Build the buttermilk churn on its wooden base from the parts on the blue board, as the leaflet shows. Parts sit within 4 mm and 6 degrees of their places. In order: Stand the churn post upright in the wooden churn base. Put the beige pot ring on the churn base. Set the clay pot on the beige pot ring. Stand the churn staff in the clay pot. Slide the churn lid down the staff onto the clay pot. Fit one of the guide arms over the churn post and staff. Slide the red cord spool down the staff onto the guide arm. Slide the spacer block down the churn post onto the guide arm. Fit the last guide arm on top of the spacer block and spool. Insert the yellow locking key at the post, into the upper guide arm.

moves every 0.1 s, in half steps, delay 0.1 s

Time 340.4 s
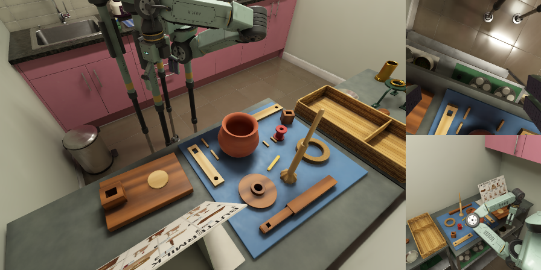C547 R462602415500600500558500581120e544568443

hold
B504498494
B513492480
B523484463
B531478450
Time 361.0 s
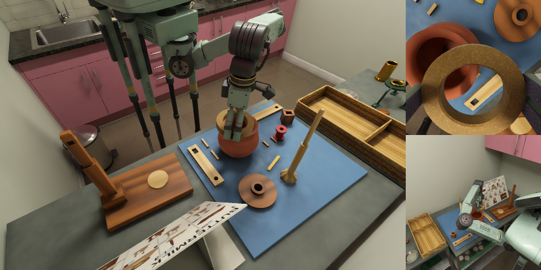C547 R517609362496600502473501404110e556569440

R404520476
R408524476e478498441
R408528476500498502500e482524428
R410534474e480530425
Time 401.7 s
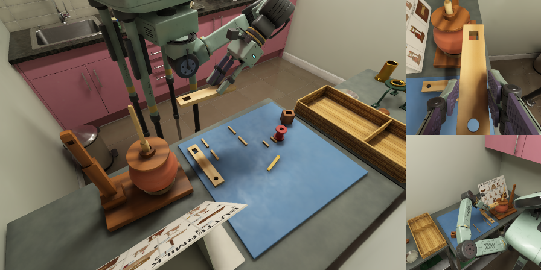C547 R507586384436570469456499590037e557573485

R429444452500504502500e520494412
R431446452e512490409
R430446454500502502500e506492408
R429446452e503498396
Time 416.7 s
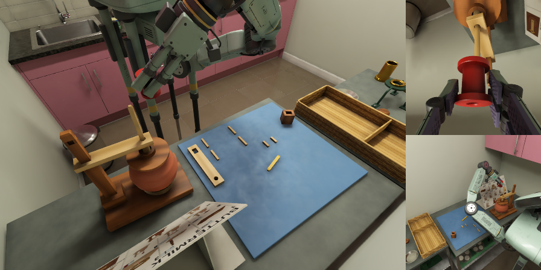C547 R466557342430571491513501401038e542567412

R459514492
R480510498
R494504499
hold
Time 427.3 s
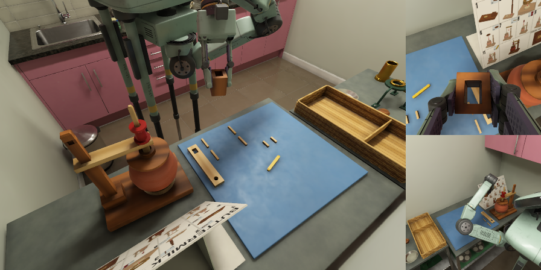C547 R504568359499581442400496496035e556566448

R412466462498534500500e478502405
R412470462496536500500e472502404
R410474462496536498500e466494420
R410474462498536498500e460490423
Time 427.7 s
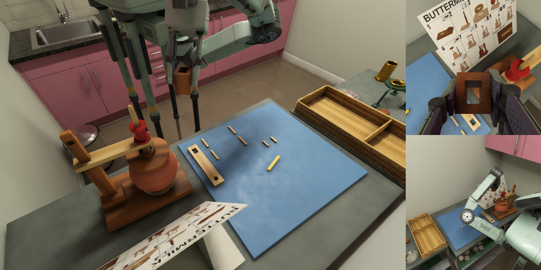C547 R484560350484581443403497524035e549564428

R412478462498536500500e455508409
R412484462498536500500e451512410
R413490463498534498500e449504428
R411492464496536498500
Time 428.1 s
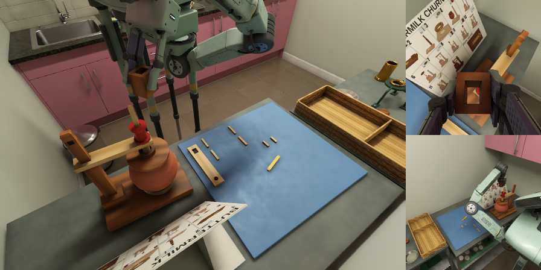C547 R464556342470581449413498549035e538565410

R413498463498536500500
R418506461498536500500
R423514464498536498500
R423518466500536498500
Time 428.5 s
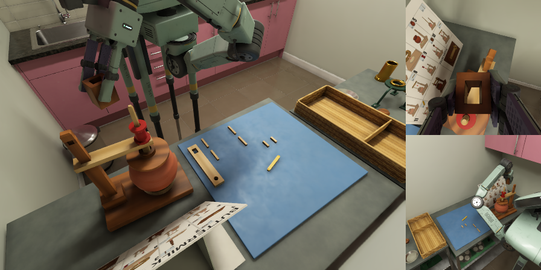C547 R446556334458581459430500571035e526565397

R429524466500532500500
R435528469500530500500
R450526477500526498500
R465520484500518498500
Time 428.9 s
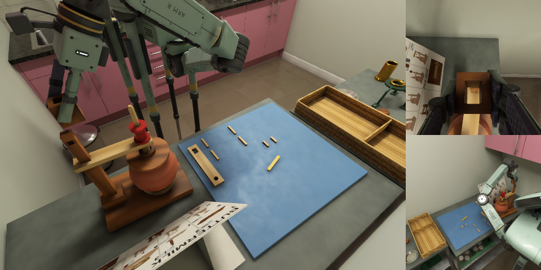C547 R432561327451582469447500585035e517568390

R485510492500508500500
R496502498
hold
hold
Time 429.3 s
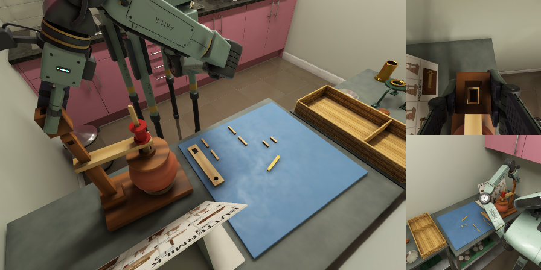C547 R427564325449582474455500589035e513569387

R500508500
R500516500
R500520498
R500522500e509520495
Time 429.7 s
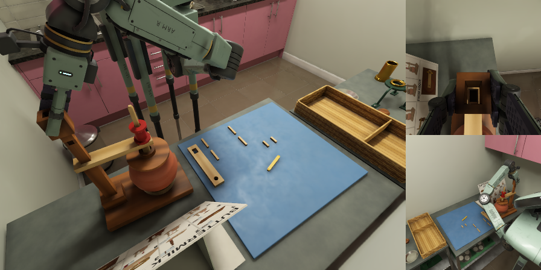C547 R427567325449582474455501589035e514571387

R500532500
R500540500
R500548500
R502554500
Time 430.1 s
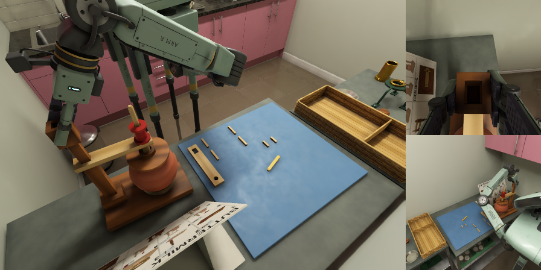C547 R427574325449582474455501589035e516575386

R502556500
R500552500
R500540500
R500528500
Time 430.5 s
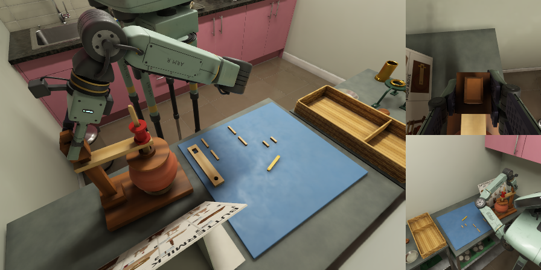C547 R427587325449582474455501589035e521583386

R500520500
R500518500
hold
hold
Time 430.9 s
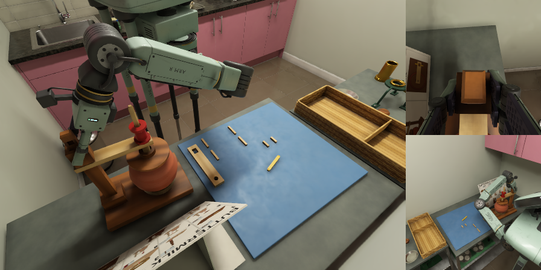C547 R427590325449582474455501589035e522585386

hold
R500500500500500500521
R500498500
hold
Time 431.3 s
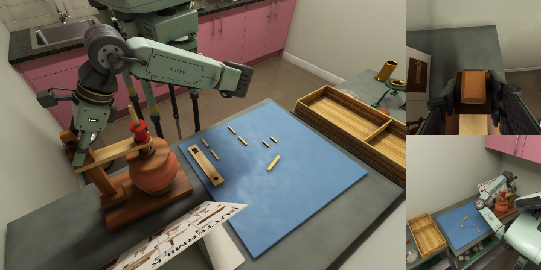C547 R427590325449582474455500589043e522585386

hold
hold
R502498500
R510480505
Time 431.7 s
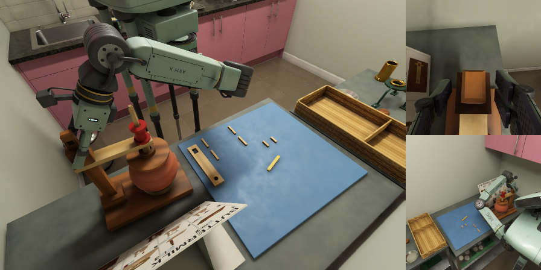C547 R427590325449582474455500589056e522585386

R519460510500500500504
R527446515
R526446519500502500500
R525454531502508498500
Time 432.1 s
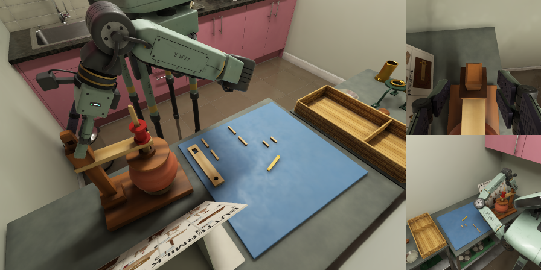C547 R432581327449582474455501589060e523581387

R525462545504516496500e505490507
R531464564505524494500e511496509
R542468579507532495500
R549476584505536494500
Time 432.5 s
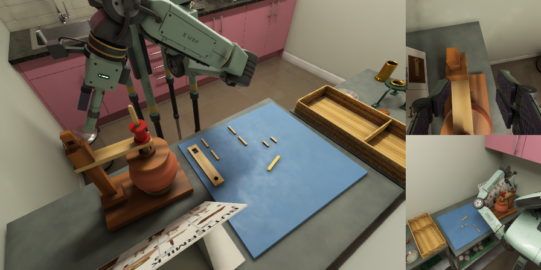C547 R438572339448584483468499595060e525578390

R556488580502536496500
R557506568500536498500e545512531
R558522557498538498500e554508544
R562536545498538498500e557508552
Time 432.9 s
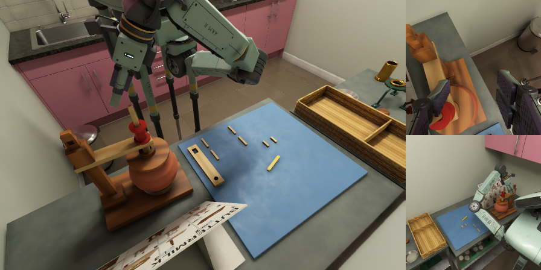C547 R450571355448585497495500600060e534580395

R565548535498538500500e553514550
R566558521498536498500e547514549
R567566511496536498500e541512547
R566572501496536498500e534512540
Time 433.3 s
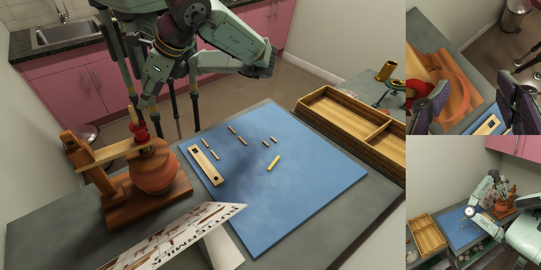C547 R465582362450586510523502597060e545583406

R565574493496536496500e524502535
R566578485496536496500e518490534
R564578481496536496500e510494519
R563580477497536494500e503498506
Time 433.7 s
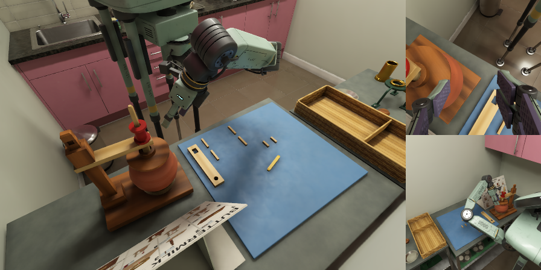C547 R481601360457587522552504585060e552584416

R562580470497536494500e498494500
R562580466499536494500e493494491
R558580466499536494500e488492485
R554576466497534492500e486500478
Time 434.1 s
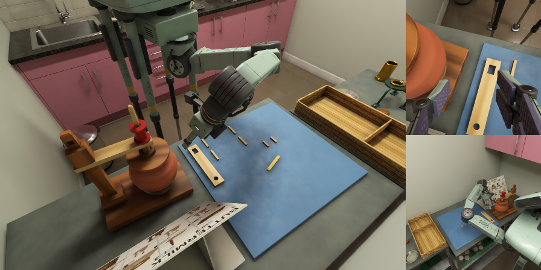C547 R495619353467589532573503568060e551583414

R550570467497532492500e483498474
R537556474498526496500e484498478
R526540479498518496500
R513518489498510498500
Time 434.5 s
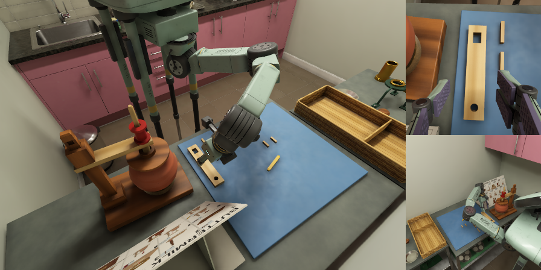C547 R503631347476590537584500554060e548584410

hold
hold
hold
R495524506498498498500
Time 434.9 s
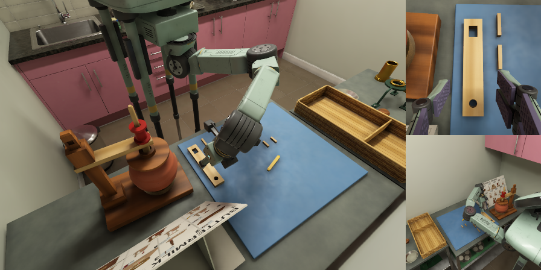C547 R504632347478590537586500551060e548585409

R493548511
R491556513
R491552513
R493542511
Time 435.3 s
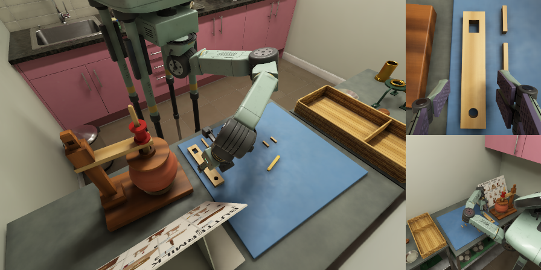C547 R502644349479591536586500552060e550590410

R497526506498500500460
R498514504498500500460
R500506502500500500460
R500504500500500500460
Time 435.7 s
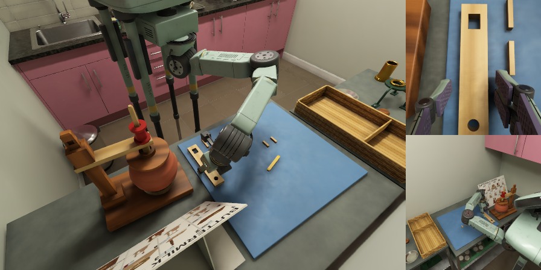C547 R502648350479591535586500552048e551592411

R500502500500500500460
R500500500500500500460
hold
hold
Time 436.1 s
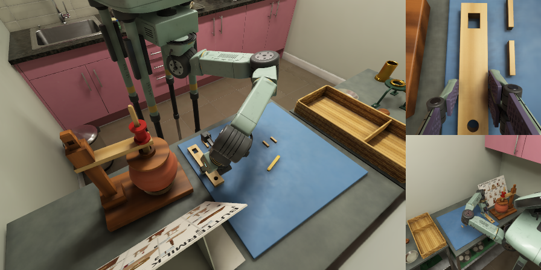C547 R502648350479591535586500552037e551592411

hold
R498476502
R498454504500498500500
R493448509500492502500
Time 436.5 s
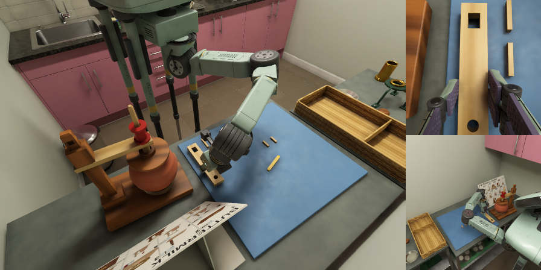C547 R501644350479591535586500552037e551591411

R484450518500486504500e506470521
R475440531500478504500
R466428539497472506500
R462424538497468506500
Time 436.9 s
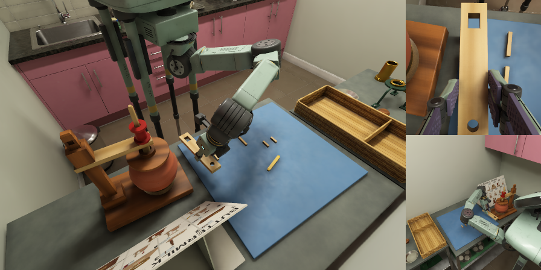C547 R496630357471591529576503565037e553582419

R458420534497466506500
R457416530497466506500
R457414526499466506500e503476530
R458416518499468506500e500484518
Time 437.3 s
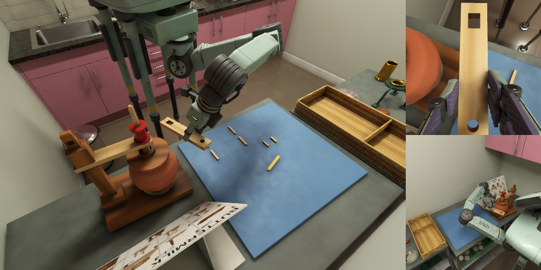C547 R488614363463591520559507580037e555575427

R457414511500466504500e499490508
R455414507500466504500e496494496
R455416503500466504500e491492489
R456418497502466504500e486492478
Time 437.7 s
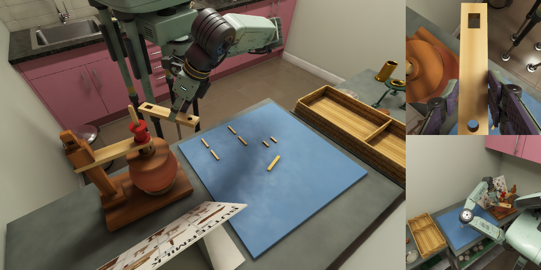C547 R477593365456590507533509594037e553571428

R456420493502468504500e483490472
R455420487502466504500e477484469
R458426483504466504500e472482465
R458432479504468504500e467476466
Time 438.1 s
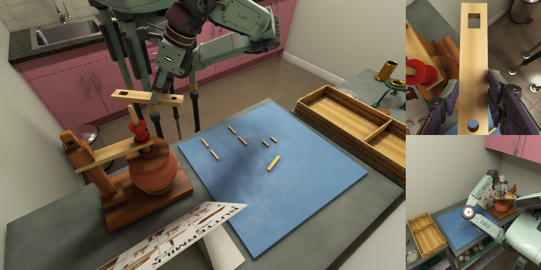C547 R467575363453588497508508599037e548568421

R459436473504468502500e464476462
R459442465504466500500e457482453
R458450459506466501500e451486447
R461464450506466501500e449484452
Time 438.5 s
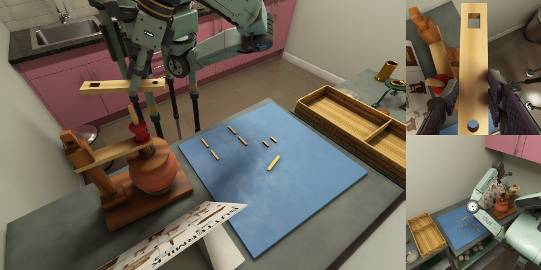C547 R458562355454588489483504598037e538563411

R464476442506466499500e448484456
R469492436506470497500e447490454
R473506433505474494500e452490463
R482516444503480494500e463500470
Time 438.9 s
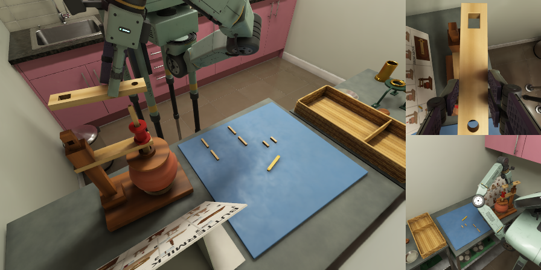C547 R452559343459590484463499593037e529561403

R488514461500486496500e475512471
R494510477e488512483
Re496504496
hold
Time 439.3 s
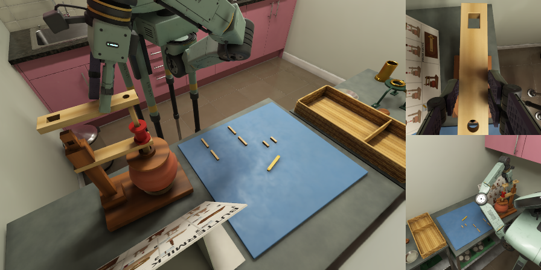C547 R449562336463591482455499589037e523562397

hold
R500508500
R502516500
R502518500
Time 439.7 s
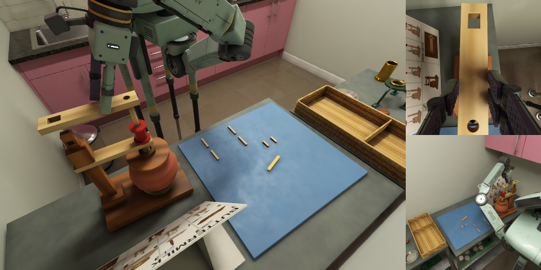C547 R449563336463591481455500589037e524563398

R500520500
R500520500
R500520500
R500520500
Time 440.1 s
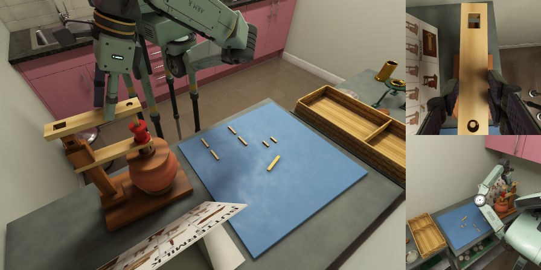C547 R449568336463591481455500589037e526565398

R500522500
R500530500
R502536500
R500532500
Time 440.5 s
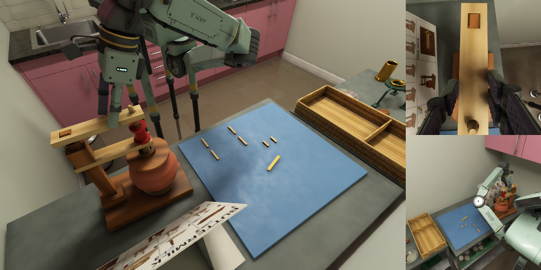C547 R449573336463591481455500589037e528567397

R500524500
R500518500
R500514500
R500508500
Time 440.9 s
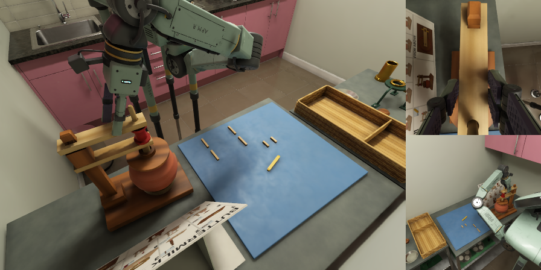C547 R449579336463591481455500589037e530571398

hold
hold
R500500500500500500521
R500498500
hold
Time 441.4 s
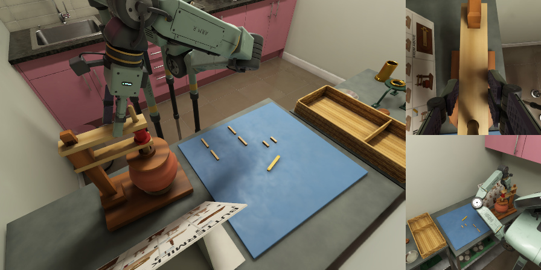C547 R449579336463591481455500589037e530571398

hold
hold
R502496500
R508478503
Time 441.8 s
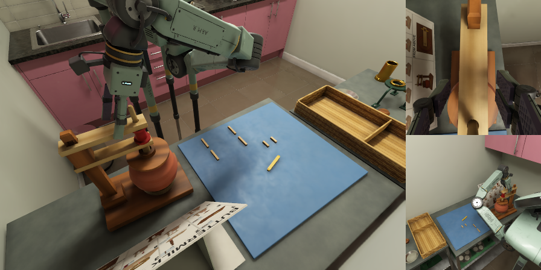C547 R449579336463591481455500589058e530571398

R513460507500500500474
R517450510
R519450510
R523470513502500500500
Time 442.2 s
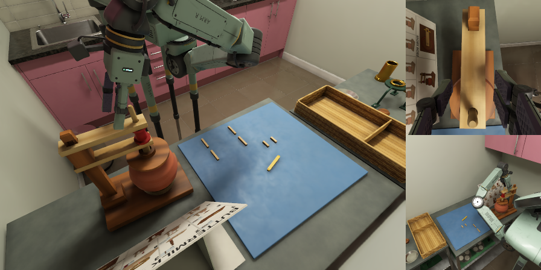C547 R453570338463591481455500589046e529566400

R528494517504500500500
R550518523506500503500
R569534532508500503500
R581542531510498501500
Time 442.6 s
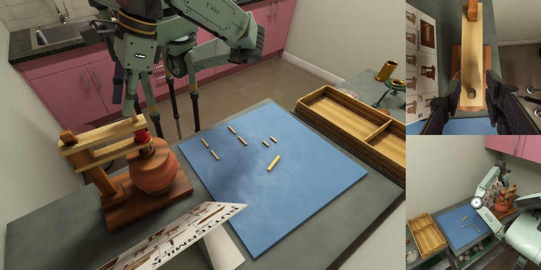C547 R459569341462591484455497589032e534568403

R586548525510498497500e551544530
R587554517509496493500
R587558511509494489500e541518545
R587560509509494487500e536500554
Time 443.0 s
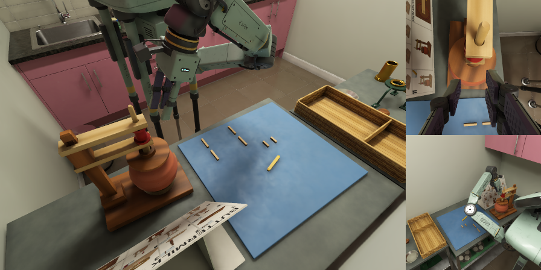C547 R478580347463592489453492588032e546577410

R584558509508494485500
R584560505508494485500e524500543
R582560503508492485500e519490546
R584560505508492483500e516496538
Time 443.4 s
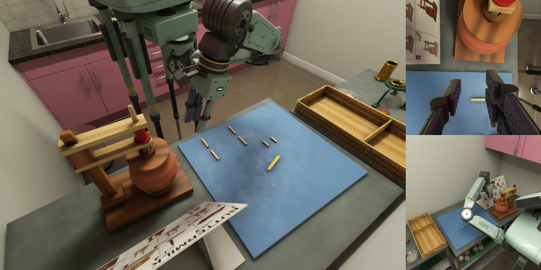C547 R497593349473596493448492585032e553578421

R584560505508492481500
R582562501508490481500
R582562501508490481500
R584562503508490481500
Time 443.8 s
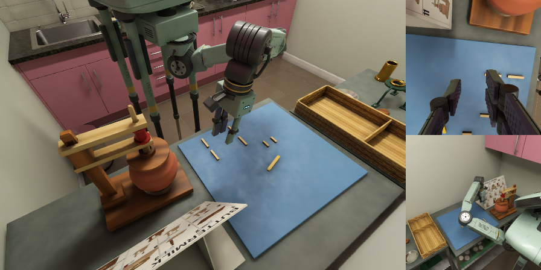C547 R515607349487599498441494581032e556579428

R582560503508488481500e506492521
R582560501508488481500e500480518
R582556501508488481500e501490512
R582554501508486483500
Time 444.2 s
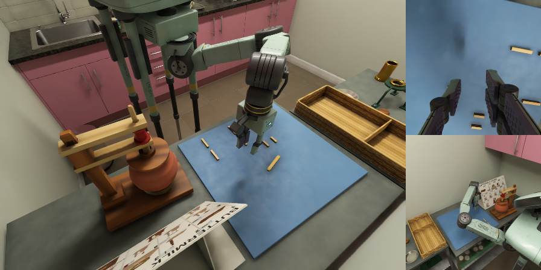C547 R536622350503600505433498574032e558578432

R576550500510486485500
R562540499507488489500
R542528499505492490500
R520514500
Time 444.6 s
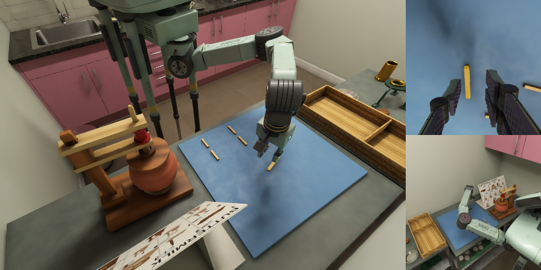C547 R550631350511599511427500568032e558580432

R504502498
hold
hold
R502526502
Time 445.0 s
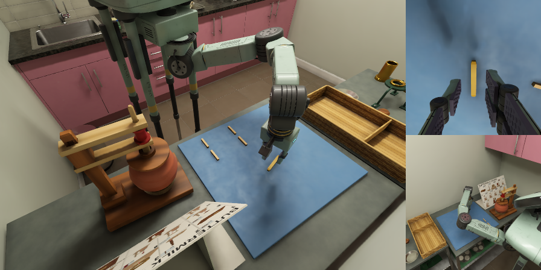C547 R553633350513598513426501567032e558581431

R504552504
R506560505
R504552504
R502540502
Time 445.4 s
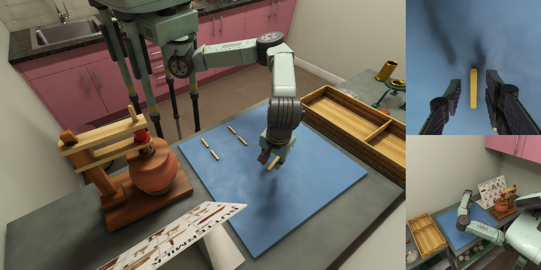C547 R554645351513598513426501567032e560586432

R502530502498498502468
R502516502
R502506502500500500500
R500502500
